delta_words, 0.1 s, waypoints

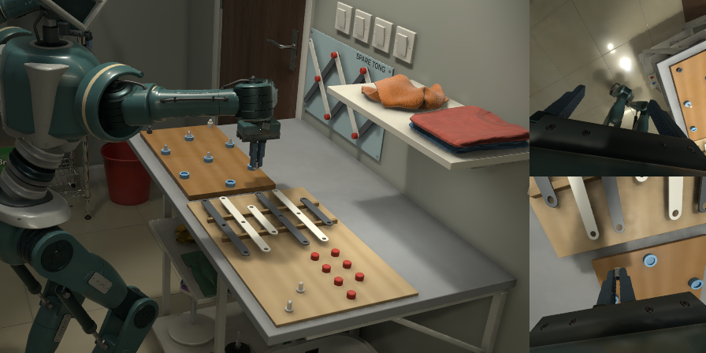R 30 777 1777, -1 100 0, -91 -1 -42, 8. L -561 609 2118, 0 100 0, 96 0 -27, 110. Base. Camera 862, 3 42 91, 100 -7 0

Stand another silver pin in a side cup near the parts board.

R left 4 away 50 tipaway 0 close 8 L up 1 tipaway 0 B500500500
